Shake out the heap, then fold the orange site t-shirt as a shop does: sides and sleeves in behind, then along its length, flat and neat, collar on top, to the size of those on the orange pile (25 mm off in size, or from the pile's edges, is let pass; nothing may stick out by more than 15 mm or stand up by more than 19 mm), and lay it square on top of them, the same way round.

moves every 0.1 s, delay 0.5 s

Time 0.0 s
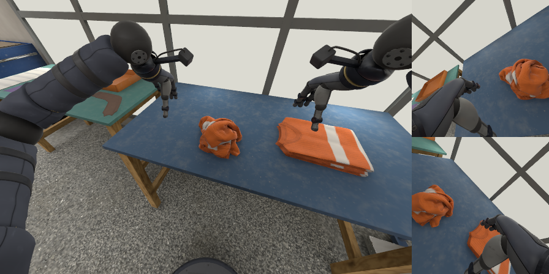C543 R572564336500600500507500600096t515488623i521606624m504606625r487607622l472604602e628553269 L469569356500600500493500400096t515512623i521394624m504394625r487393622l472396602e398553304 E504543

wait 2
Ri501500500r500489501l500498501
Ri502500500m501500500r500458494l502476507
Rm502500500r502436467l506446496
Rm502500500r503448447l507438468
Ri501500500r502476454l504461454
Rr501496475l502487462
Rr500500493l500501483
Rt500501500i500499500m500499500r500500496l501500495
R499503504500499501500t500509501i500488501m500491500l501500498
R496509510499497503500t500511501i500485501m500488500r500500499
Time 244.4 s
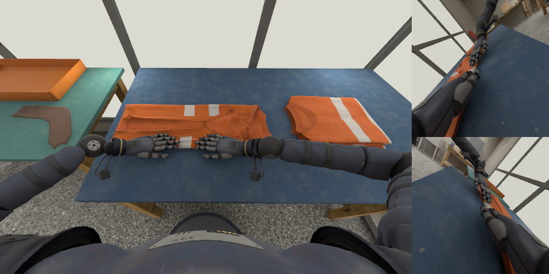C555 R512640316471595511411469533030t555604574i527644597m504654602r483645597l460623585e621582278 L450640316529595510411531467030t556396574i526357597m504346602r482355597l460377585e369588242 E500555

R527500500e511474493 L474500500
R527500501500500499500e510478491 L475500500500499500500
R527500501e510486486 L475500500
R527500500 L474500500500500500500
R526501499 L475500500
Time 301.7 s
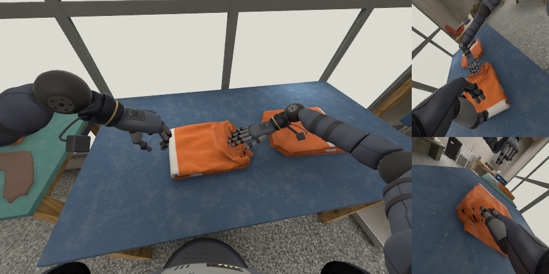C548 R550635349480598497403479486030t556603574i527643597m504653602r482645597l460623585e614578288 L463588313497600508406500467022t515472624i523434625m506435626r490460566l479461560e371560271 E500548

R501499500
hold
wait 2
R500502500
R500504499500501500500
R500507499
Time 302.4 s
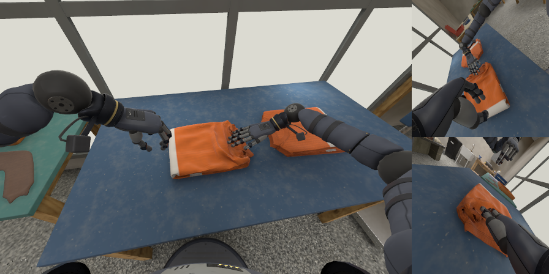C548 R550635349480598497403480486029t555604575i527643597m504653602r482645597l460623585e615578288 L463588313497600508406500467022t515472624i523434625m506435626r490460566l479461560e371560271 E500548

R500508499500501499500
R500509499500501499500
R500509499
R503507500500501500500
R506503500
R508501500
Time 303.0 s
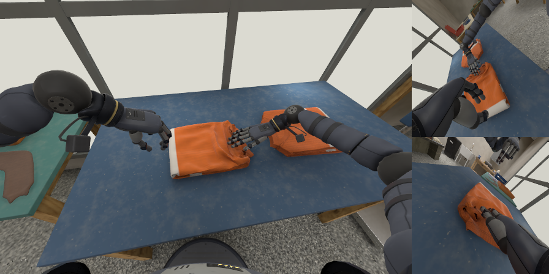C548 R550638349481598497403480487029t555604575i527643597m504653602r482645597l460623585e615579287 L463588313497600508406500467022t515472624i523434625m506435626r490460566l479461560e371560271 E500548

R509500500
R509500501
R509500501
R509500501
R510500501
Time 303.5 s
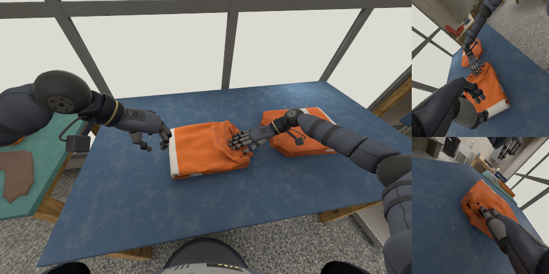C548 R552640349481598498403480489029t555604575i527643597m504653602r482645597l460623585e615580286 L463588313497600508406500467022t515472624i523434625m506435626r490460566l479461560e371560271 E500548

R509500501
R509500501
R507500501
R505500501
hold
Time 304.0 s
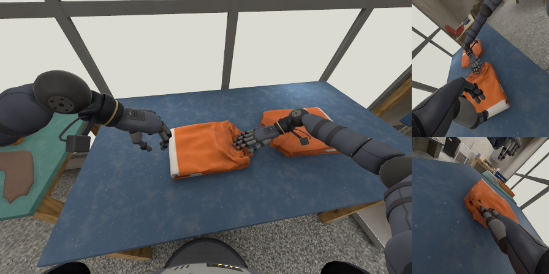C548 R557640349481598498403480488029t555604575i527643597m504653602r482645597l460623585e616580285 L463588313497600508406500467022t515472624i523434625m506435626r490460566l479461560e371560271 E500548

R501500500
hold
hold
R499495499
R498489499500501499500
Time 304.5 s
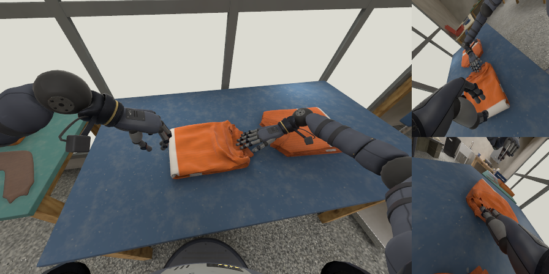C548 R561640350481598498403480488029t555604575i527643597m504653602r482645597l460623585e616580285 L463588313497600508406500467022t515472624i523434625m506435626r490460566l479461560e371560271 E500548

R496484498500501498500e505489499
R493484498500501498500e504488500
R487489498
R481497497
R482506497
R487511499
R493513499
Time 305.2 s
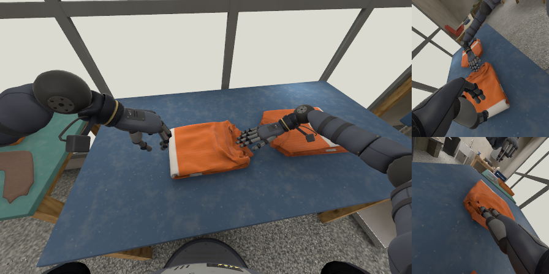C548 R559634349483598498402483490029t555604575i527643597m504653602r482645597l460623585e618576285 L463587313497600508406500467022t515472624i523434625m506435626r490460566l479461560e371560271 E500548

R497511499
R500507500
hold
hold
hold
